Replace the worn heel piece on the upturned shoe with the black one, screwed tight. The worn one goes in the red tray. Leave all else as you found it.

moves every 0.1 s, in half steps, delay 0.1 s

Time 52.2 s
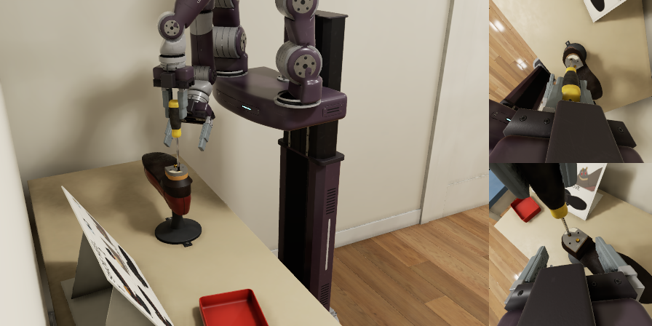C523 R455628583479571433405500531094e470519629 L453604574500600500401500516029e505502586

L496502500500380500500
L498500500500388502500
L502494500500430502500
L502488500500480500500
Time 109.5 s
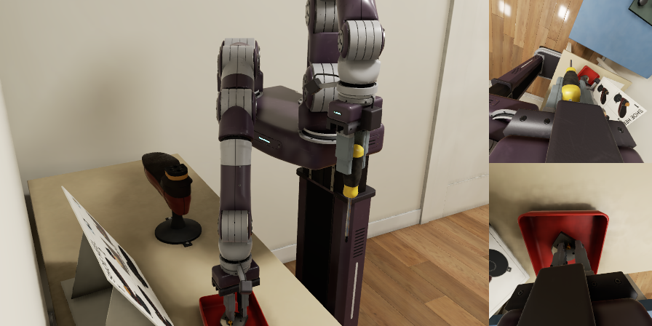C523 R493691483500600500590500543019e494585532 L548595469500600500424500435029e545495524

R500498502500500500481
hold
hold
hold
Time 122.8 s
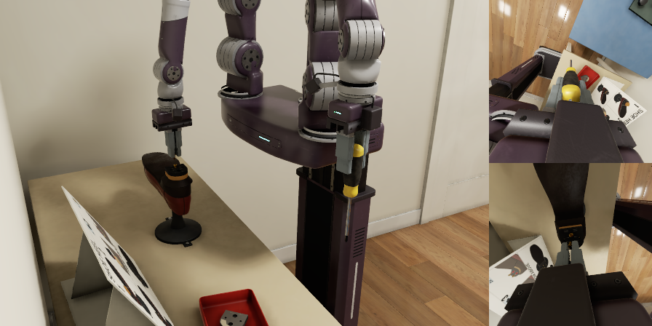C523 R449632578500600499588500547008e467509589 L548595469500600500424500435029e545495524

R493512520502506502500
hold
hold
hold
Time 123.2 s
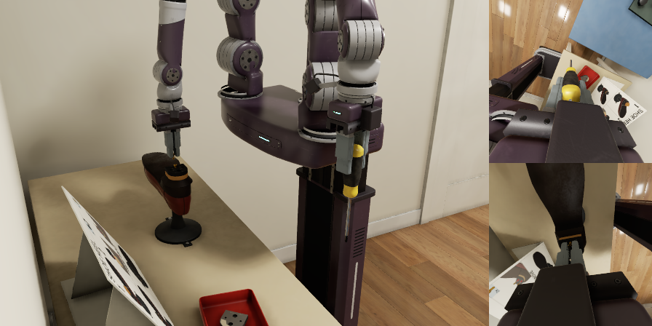C523 R448634581500600500590500543008e464510591 L548595469500600500424500435029e545495524

hold
hold
R500500500
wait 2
R507500488
R513500475
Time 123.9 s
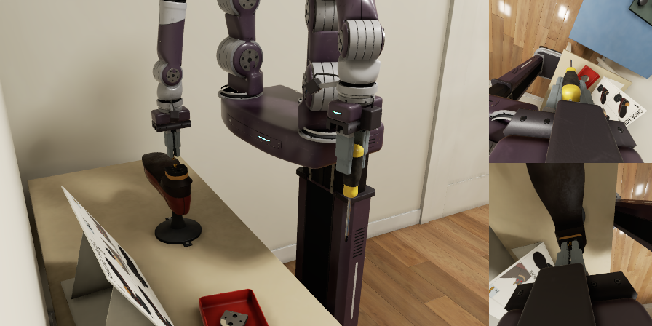C523 R448634581500600500590500543008e464510591 L548595469500600500424500435029e545495524

R518502463
R520504459
R518510469498500498500
R509514480
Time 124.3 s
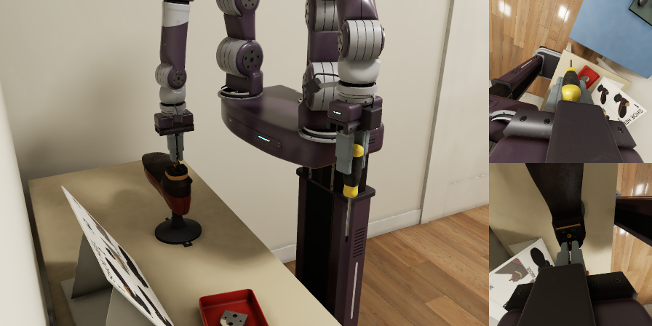C523 R451635574499600501590500543008e466511586 L548595469500600500424500435029e545495524

R504512492
R502510498
R500508500
R500508502
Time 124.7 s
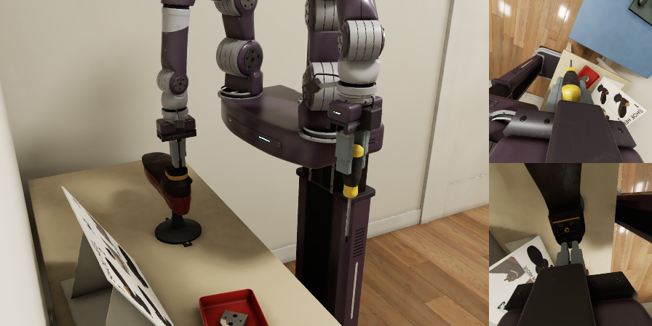C523 R453637571500600500590500543008e465513583 L548595469500600500424500435029e545495524

R500508502
R500508502
R500508502
R500508502
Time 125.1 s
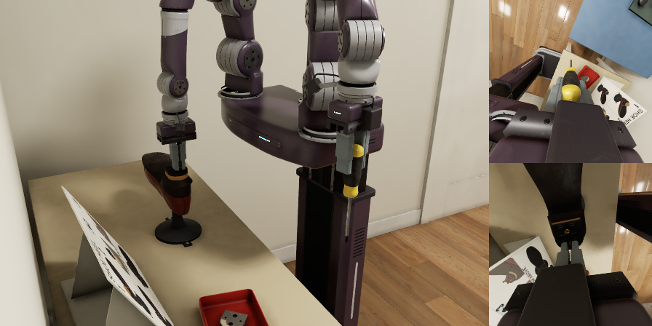C523 R453639571500600500590500543008e464514582 L548595469500600500424500435029e545495524

hold
hold
hold
R500498500500500500511
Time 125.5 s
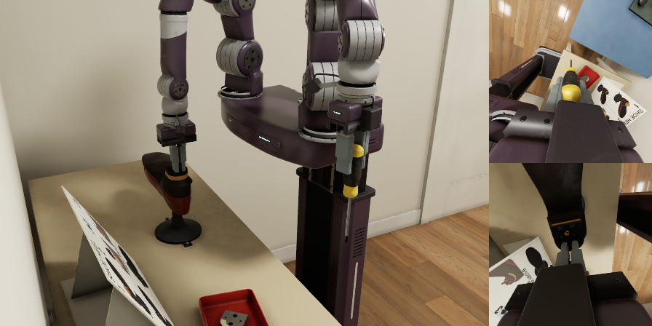C523 R452641571500600500590500543008e463515581 L548595469500600500424500435029e545495524

hold
hold
hold
R500498502
R500488502
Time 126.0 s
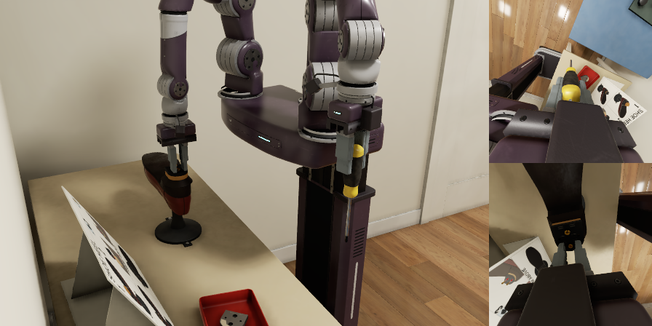C523 R452640571500600500590500543019e463515581 L548595469500600500424500435029e545495524

R500476502
R500470502
R500470494500498500500
R495476452500492500500
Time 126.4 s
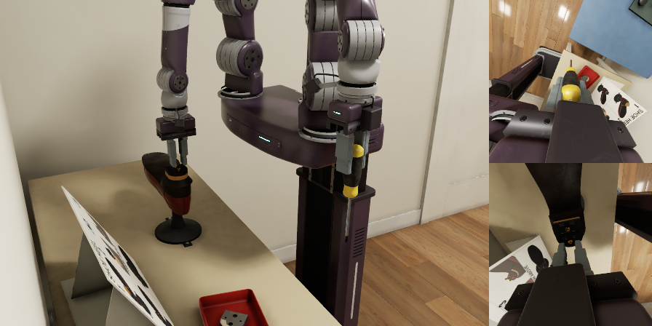C523 R452635571500600500590500543019e466512583 L548595469500600500424500435029e545495524

R491484409500486500500
R488488387
R488488381500500500500
R488486381500506500500
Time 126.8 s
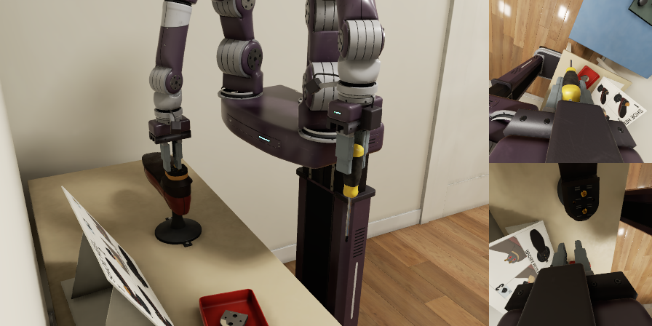C523 R450632552500600500587500549019e469512577 L548595469500600500424500435029e545495524

R490486387498508500500
R493490406496508500500
R494492428498506500500
R494494454
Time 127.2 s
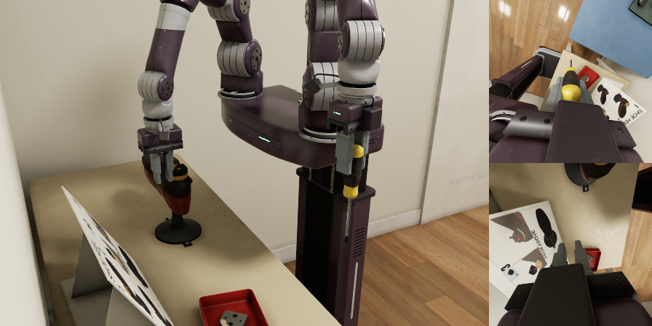C523 R449629530500600501590500544019e469516566 L548595469500600500424500435029e545495524

R497498476
R498498492
R500498500
hold
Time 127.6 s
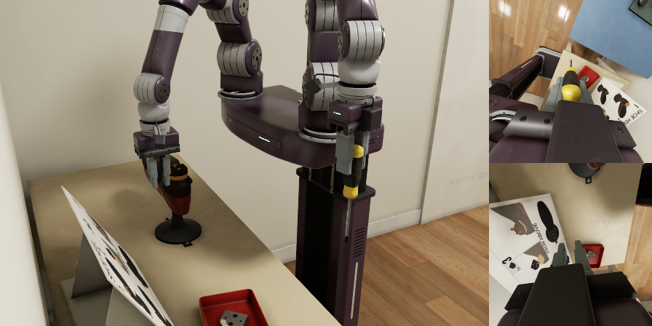C523 R448629525500600501590500543019e469518563 L548595469500600500424500435029e545495524

hold
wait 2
B496494500
B490484500
B483472500
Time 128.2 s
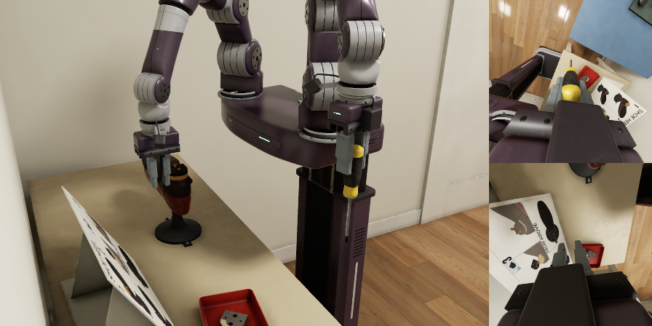C523 R448629525500600501590500543019e469518564 L548595469500600500424500435029e545495525

B477462500
B471454500
B468449501
B468448501
